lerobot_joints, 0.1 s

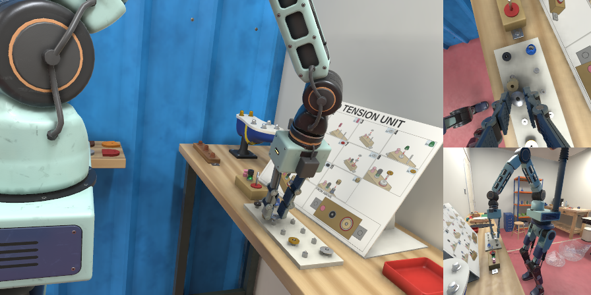R joints -26 40 -18 111 54 38 57, 482 178 48, 2 32 -95, 100 -2 1, 25. Torso joints 424. Base. Camera 84 -463 372, 36 90 -27, 93 -33 12
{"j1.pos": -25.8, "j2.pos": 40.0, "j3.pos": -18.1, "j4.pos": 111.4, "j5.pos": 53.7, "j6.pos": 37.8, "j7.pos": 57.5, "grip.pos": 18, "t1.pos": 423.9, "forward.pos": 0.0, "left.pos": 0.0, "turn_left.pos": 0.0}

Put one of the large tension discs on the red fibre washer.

{"j1.pos": -31.0, "j2.pos": 35.6, "j3.pos": -21.9, "j4.pos": 112.0, "j5.pos": 51.0, "j6.pos": 39.1, "j7.pos": 68.4, "grip.pos": 0, "t1.pos": 423.9, "forward.pos": -0.1, "left.pos": 0.1, "turn_left.pos": 0.0}
